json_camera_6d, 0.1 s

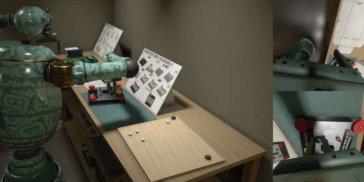R -150 5 1619, -1 91 41, -91 17 -38, 23. L -565 -249 1720, -1 91 41, 94 -13 31, 110. Base. Camera 720, 1 -91 -41
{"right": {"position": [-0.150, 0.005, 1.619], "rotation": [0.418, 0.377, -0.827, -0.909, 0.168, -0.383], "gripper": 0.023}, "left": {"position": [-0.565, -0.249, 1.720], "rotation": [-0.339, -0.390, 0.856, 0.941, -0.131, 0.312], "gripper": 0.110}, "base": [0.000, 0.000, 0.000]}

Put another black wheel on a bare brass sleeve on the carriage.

{"right": {"position": [-0.150, 0.006, 1.620], "rotation": [0.418, 0.377, -0.827, -0.909, 0.168, -0.383], "gripper": 0.036}, "left": {"position": [-0.565, -0.249, 1.720], "rotation": [-0.339, -0.390, 0.856, 0.941, -0.130, 0.313], "gripper": 0.110}, "base": [0.000, 0.000, 0.000]}
